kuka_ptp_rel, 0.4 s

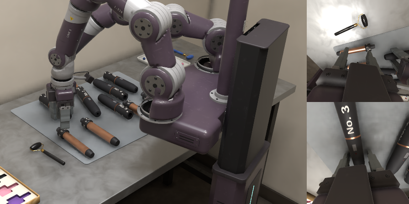R joints -32 72 -6 72 0 42 50, 501 83 867, -1 -1 -100, -31 -95 1, 56. L joints 7 17 32 110 -1 21 43, 381 228 954, 0 0 -100, 75 -66 0, 56. Torso joints 764. Base. Camera -497 1322 1814, 40 -78 -49, -87 -49 7

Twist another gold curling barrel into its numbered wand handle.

R: PTP_REL {A1 -0.03, A2 0.15, A3 -0.08, A4 -0.26, A5 -0.04, A6 0.31, A7 0.07}
R: GRIP(0.0)
